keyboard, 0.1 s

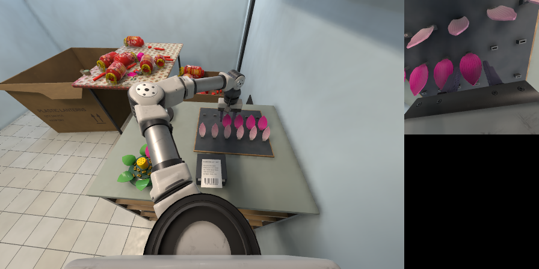R 134 505 528, 0 100 0, -100 0 9, 52. Base. Head 0 50. Camera 568, 0 77 64, 100 0 0

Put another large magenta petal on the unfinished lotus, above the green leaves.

-
